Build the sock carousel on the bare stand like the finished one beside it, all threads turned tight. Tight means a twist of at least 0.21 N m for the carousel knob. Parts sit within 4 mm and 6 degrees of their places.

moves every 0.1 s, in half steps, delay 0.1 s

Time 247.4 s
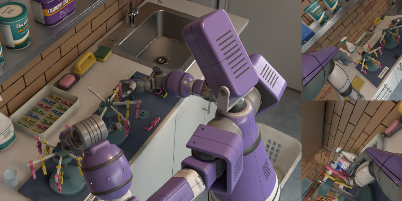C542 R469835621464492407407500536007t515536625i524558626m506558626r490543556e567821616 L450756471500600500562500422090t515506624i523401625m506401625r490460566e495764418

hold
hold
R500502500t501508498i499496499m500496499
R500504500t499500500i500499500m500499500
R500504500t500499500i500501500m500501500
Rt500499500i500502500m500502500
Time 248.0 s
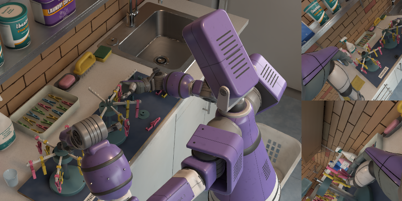C542 R469836621464492407407500536009t514534625i524558626m506558626r490543556e566821616 L450756471500600500562500422090t515506624i523401625m506401625r490460566e495764418

R500502500t500499500i500503500m500503500
R501502504t500498500i500503500m500503500
R506504519t500492499i500507499m500508499r500499504
R513500534501498501500t501488499i500512499m500512499r500498506
R514482542511492503500t501484500i500516500m500516500r500498508
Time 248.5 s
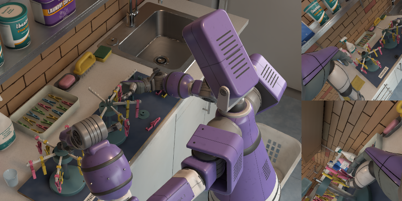C542 R470837623464492407407500536020t514529625i523564625m506565625r490542558e563819616 L450756471500600500562500422090t515506624i523401625m506401625r490460566e495764418

R511462536524488505500t500483500i500518500m500517500
R507450526531486504500t500482500i500518500m500518500r500500504
R505448520534484504500t500482500i500518500m500518500r500500502
R503446519535484506500t500483500i500515500m500517500
R504446516534484507500i500510500m500510500r500500501
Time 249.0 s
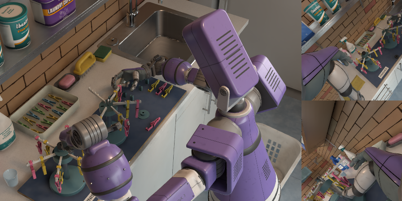C542 R473827631475513404403489524074t515503625i524592626m506592626r490540565e558807623 L450756471500600500562500422090t515506624i523401625m506401625r490460566e495764418

R502450511532484506500
R501452507532484506500
R497456500534484504500
R496460493535484506500e495460515
R493464487534484507500e498466513
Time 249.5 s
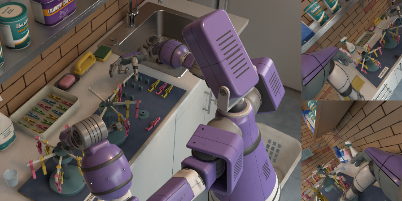C542 R473816633487540409402480505090t515495625i524599625m506599626r490541566e555796627 L450756471500600500562500422090t515506624i523401625m506401625r490460566e495764418

R494472481532484506500e501476510
R490478474532484506500
R488480470534484507500
R487484463534484507500
R486490456532484506500
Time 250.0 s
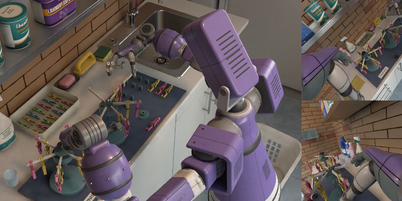C542 R471810628497565424404476484090t515495625i524599625m506599626r490541566e556791629 L450756471500600500562500422090t515506624i523401625m506401625r490460566e495764418

R482492448532484506500
R481494447532484506500
R482496445534484507500
R482496445534484507500
R482498445534484507500
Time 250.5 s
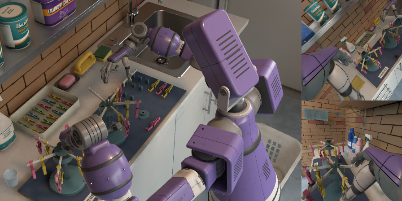C542 R467809615502585448410479463090t515495625i524599625m506599626r490541566e554790629 L450756471500600500562500422090t515506624i523401625m506401625r490460566e495764418

R482498445532484506500
R482498445534484504500e483482496
R484498444532484506500e482480495
R485498446534484507500
R484496444534484507500
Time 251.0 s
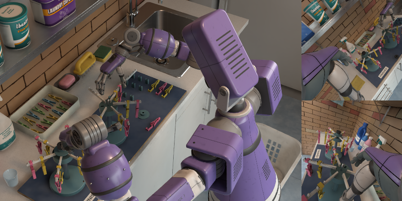C542 R463809602503597476417489445090t515495625i524599625m506599626r490541566e549786627 L450756471500600500562500422090t515506624i523401625m506401625r490460566e495764418

R482504445532484506500
R484510450530486505500
R491522467520490504500
R496528487
R499522499
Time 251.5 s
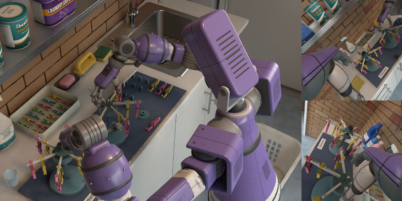C542 R459812591500600500425500434090t515495625i524599625m506599626r490541566e544785624 L450756471500600500562500422090t515506624i523401625m506401625r490460566e495764418

hold
hold
R501500499
hold
R501504501
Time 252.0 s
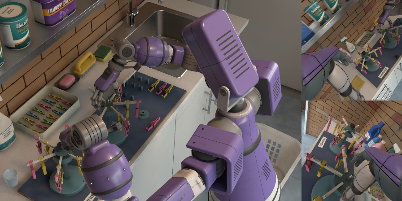C542 R459814591500600500425500434090t515495625i524599625m506599626r490541566e545785624 L450756471500600500562500422090t515506624i523401625m506401625r490460566e495764418

R500520503
R500538500
R500544500
R500536500
R501520501
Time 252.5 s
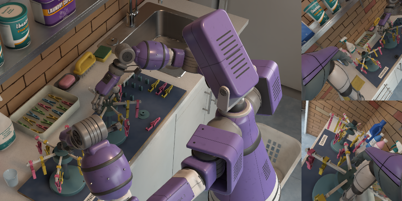C542 R459821591500600500425500434090t515495625i524599625m506599626r490541566e546789624 L450756471500600500562500422090t515506624i523401625m506401625r490460566e495764418

hold
hold
hold
Rt500503500i500495500m500496500
hold
Ri500496500m500496500
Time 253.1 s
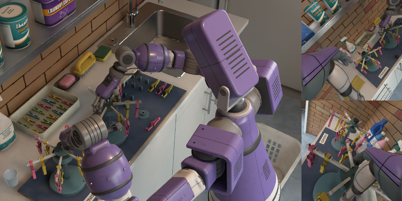C542 R459823591500600500425500434084t515497625i524595626m506596626r490541566e546790624 L450756471500600500562500422090t515506624i523401625m506401625r490460566e495764418

Rt500503500i500496500m500496500
Ri500496500m500495500
Rt500503500i500496500
Ri500496500m500495500
Rt500502500i500496500m500495500
Rt500502500i500496500
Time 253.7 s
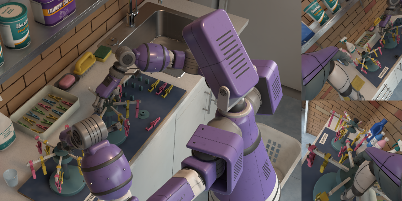C542 R459823591500600500425500434073t515501625i524589625m506589626r490541566e546790624 L450756471500600500562500422090t515506624i523401625m506401625r490460566e495764418

Ri500501500m500501500
Rt500502500
hold
Rt500502500
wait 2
Rt500497500
Rt501515500i500492500m500492499r500500499
Rt502534496i499482499m500483497r500500497
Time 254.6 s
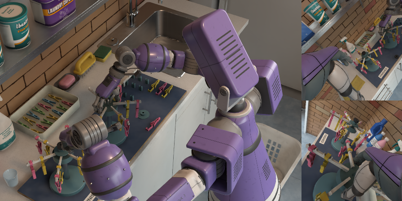C542 R459823591500600500425500434072t515503625i524590625m506590626r490541566e546790624 L450756471500600500562500422090t515506624i523401625m506401625r490460566e495764418

Rt503547489i498476498m500476495
Rr500500497
R499496499501504501500t503546488i498474497m500475495r500500497
R499488499501512501500
R499484499500522500500r500500497
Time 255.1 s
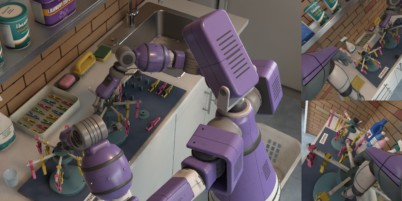C542 R459823591500600500424500435066t515508625i524588625m506588625r490541562e546790624 L450756471500600500562500422090t515506624i523401625m506401625r490460566e495764418

R500486500500530500500
R500486500500536500500i497475497m499475494r500501497e512488510
R500486500501538501500
R500486500501538501500
R500488497499538501500t504547488r500501498
